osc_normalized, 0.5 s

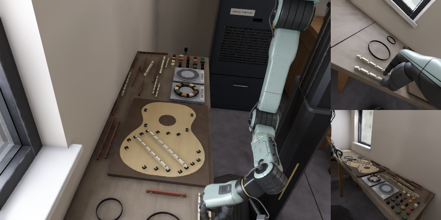R 261 511 42, 1 0 -100, 100 -5 1, 3, tips 19 40 149, 21 73 150, 8 53 89, -13 48 79. Base. Camera 374 1018 865, 10 -78 -61, -98 -17 5

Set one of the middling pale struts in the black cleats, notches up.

[0.007, 0.005, -0.082, 0.000, 0.000, 0.000, 1.00, 0.001, 0.025, -0.006, 0.003, -0.031, -0.007, 0.002, 0.000, -0.013, 0.000, 0.000, -0.010, 0.000, 0.000, 0.000]
